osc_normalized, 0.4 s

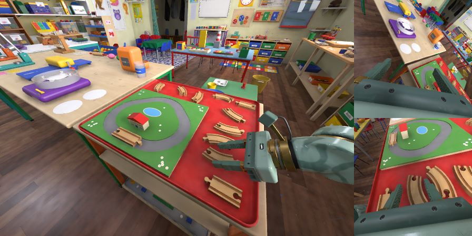R 515 -88 774, 28 75 -60, 94 -35 0, 56. L 398 466 1025, 82 27 -50, 46 -83 32, 110. Base. Head 7 40. Camera 309 11 1074, 76 10 -65, 13 -99 0

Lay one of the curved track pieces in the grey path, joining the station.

[-0.004, 0.002, -0.057, 0.000, 0.000, 0.000, -0.03, 0.000, 0.000, 0.000, 0.000, 0.000, 0.000, -1.00, 0.000, 0.000, 0.000, 0.000, 0.000]
